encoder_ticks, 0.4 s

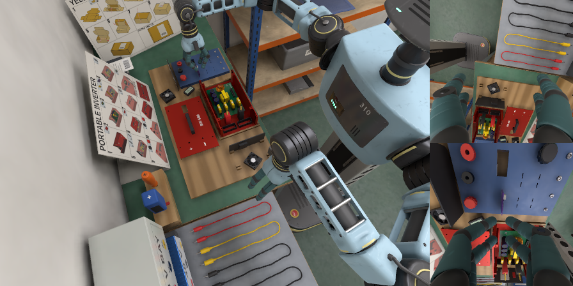R joints 70 84 -69 84 -80 92 -5, 427 -491 106, -2 21 -98, -100 -8 0, 13, tips 19 -15 131, 19 14 131, -19 15 131, -19 -15 131. L joints 102 38 -79 115 -73 102 91, 377 94 233, 0 0 -100, 98 18 0, 112, tips 19 66 131, 19 -66 131, -19 -66 131, -19 66 131. Torso joints 680. Base. Camera 563 249 896, -9 -43 -90, -94 33 -6
2848,3004,1259,3004,1138,3094,1993,13,19,-15,131,19,14,131,-19,15,131,-19,-15,131,3207,2477,1148,3359,1212,3210,3080,112,19,66,131,19,-66,131,-19,-66,131,-19,66,131,680,0,0,2048

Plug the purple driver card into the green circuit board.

2824,3002,1248,2985,1139,3054,2006,14,19,-15,131,19,15,130,-19,15,131,-19,-15,131,3207,2477,1148,3359,1212,3210,3080,112,19,66,131,19,-66,131,-19,-66,131,-19,66,131,680,0,0,2048
